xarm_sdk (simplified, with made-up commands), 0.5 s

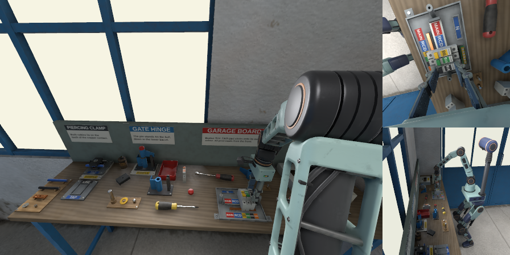R 425 -157 950, 0 0 -100, 100 -6 0, 44. Base. Camera 11 133 1505, 89 -2 -47, -2 -100 0
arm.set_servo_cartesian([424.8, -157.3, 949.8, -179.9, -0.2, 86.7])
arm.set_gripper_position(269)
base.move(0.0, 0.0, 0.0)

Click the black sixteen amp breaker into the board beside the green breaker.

arm.set_servo_cartesian([424.7, -156.9, 944.3, -179.8, -0.2, 86.7])
arm.set_gripper_position(203)
base.move(0.1, 0.0, 0.0)
